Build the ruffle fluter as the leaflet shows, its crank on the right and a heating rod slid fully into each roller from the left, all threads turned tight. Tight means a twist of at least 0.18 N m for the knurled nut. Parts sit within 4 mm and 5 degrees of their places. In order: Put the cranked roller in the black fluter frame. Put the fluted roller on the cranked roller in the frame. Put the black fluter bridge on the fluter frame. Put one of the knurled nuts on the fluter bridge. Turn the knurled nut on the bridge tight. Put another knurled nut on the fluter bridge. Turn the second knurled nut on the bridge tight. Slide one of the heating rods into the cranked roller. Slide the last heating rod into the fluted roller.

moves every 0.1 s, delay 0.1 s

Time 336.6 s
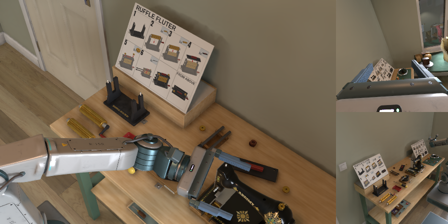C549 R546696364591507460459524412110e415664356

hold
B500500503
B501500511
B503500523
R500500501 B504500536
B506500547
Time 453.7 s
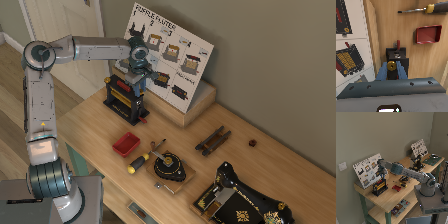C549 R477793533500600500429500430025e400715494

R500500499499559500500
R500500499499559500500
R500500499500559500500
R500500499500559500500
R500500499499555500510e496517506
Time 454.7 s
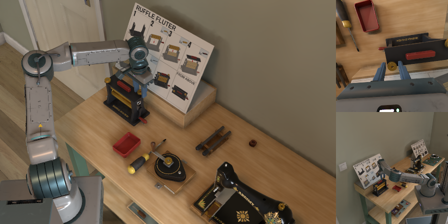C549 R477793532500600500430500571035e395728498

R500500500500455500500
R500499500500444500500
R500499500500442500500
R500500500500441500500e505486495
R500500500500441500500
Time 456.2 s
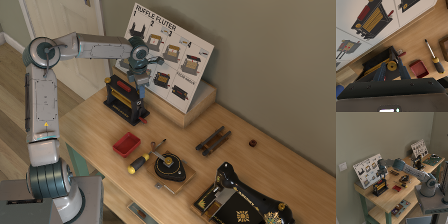C549 R477793533500600500545500411035e406705489

R500500500500441500500
R500500500500441501500
R499499500500442501500
R500499500500442500500
R500499500501441500500
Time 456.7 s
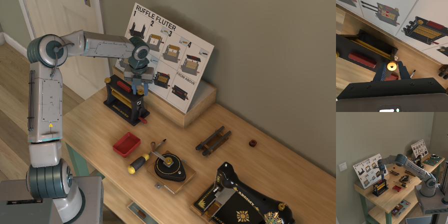C549 R477793533500600499600500494035e414697484

R500500500501445500500
R500500500500465500500
R499500500500486500500
hold
R500500500500500500465
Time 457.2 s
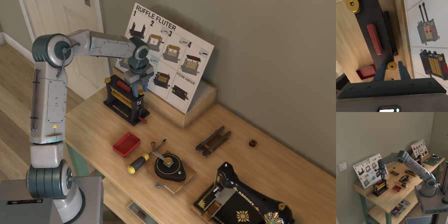C549 R477793533500600500578500563035e419693480

hold
hold
R500500500
hold
hold
R500500500500524500500
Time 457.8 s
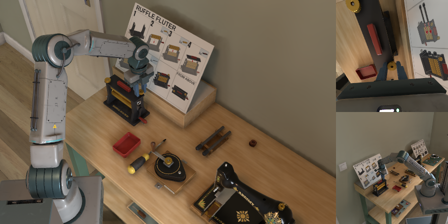C549 R477793533500600500578500563024e419693480

R500500500500547500500
R500500500500558500500
R500500500500558500500
R500500500500558500500
R500500499500559500500
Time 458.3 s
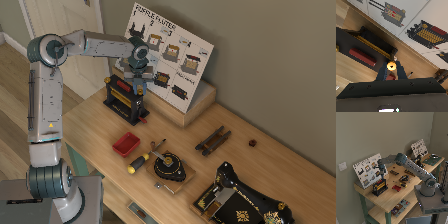C549 R477793533500600500599500484024e414697483

R500500499500559500500
R500500499500559500500
R500500499500558500500
R500500499500559500500
R500500499500559500500
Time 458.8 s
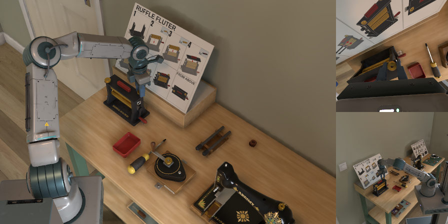C549 R477793533500600500536500407024e406705489

R500500499500559500500
R500500499500558500500
R500500500500558500500
R500500500500559500500e490520509
R500500500500559500500
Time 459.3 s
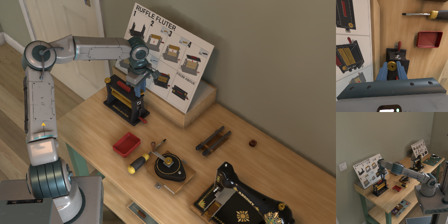C549 R477793533500600500437500422024e401713493

R500500500500559500500
R500500499500559500500
R500500499499559500500
R500500499499558500500
R500500499500558499500e495518506
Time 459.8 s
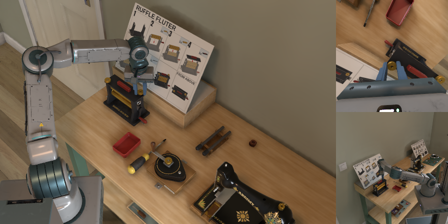C549 R477793533499600500401500516024e397722497

R500500499500555499511
R501500499500536500500
hold
R501501500500503500500
R500501501500496500500
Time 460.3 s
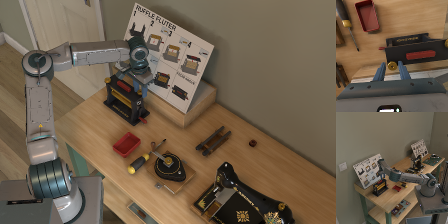C549 R477793532500600500430499571035e396727498

R499500500500476500500
R500499500500455500500
R500499499500444500500e503488496
R500500500500442500500
R500500500500441500500
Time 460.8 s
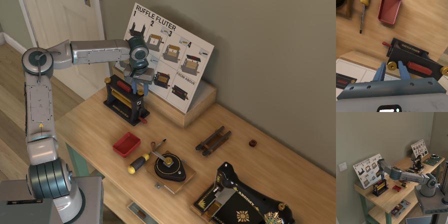C549 R477793532500600500401500517035e397724497

R500499501500441500500
R500499500500441500500
R500500500500441500500
R500500500500442500500
R500499500500442500500e507485493
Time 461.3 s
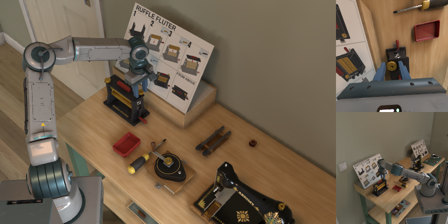C549 R477793533499600500437500423035e400715494

R500499500500441500500
R500500500500441500500
R500500500500441500500
R500500500500441500500
R500500500500442500500
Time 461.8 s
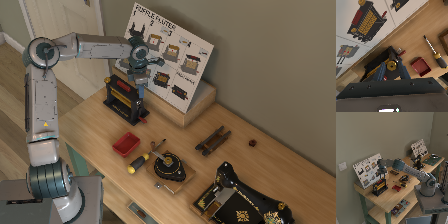C549 R477793533500600499535500407035e405707490

R500499500500442500500
R500499500500441501500
R500499500500441501500
R500500500501442500500
R499500500501442500500
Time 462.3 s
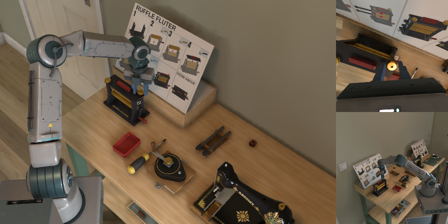C549 R477793533500600499599500484035e412699485

R499500500500441500500
R500499500500445500500
R501499500500465500500
R500499500500486500500
hold
